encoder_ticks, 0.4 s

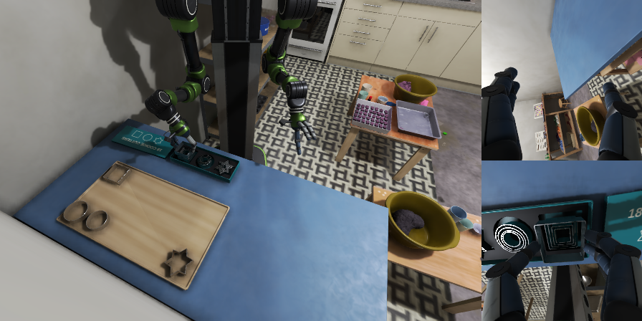R joints 20 -16 130 42 -105 110, 358 -246 866, 0 1 -100, -44 -90 -1, 66, tips 0 -42 145, 12 41 147, -12 41 147. L joints 9 -35 140 0 -73 -1, 422 274 941, 94 14 -32, -31 -5 -95, 126, tips 0 75 145, 12 -74 147, -12 -74 147. Torso joints 614. Base. Camera 1058 -22 1612, -64 3 -77, 3 100 1
2277,1869,3523,2524,858,3303,66,0,-42,145,12,41,147,-12,41,147,2153,1648,3641,2053,1213,2040,126,0,75,145,12,-74,147,-12,-74,147,614,0,0,2048

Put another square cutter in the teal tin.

2231,1875,3518,2464,861,3321,51,0,-36,145,12,36,146,-12,37,147,2154,1648,3641,2053,1214,2039,126,0,75,145,12,-74,147,-12,-74,147,614,0,0,2048
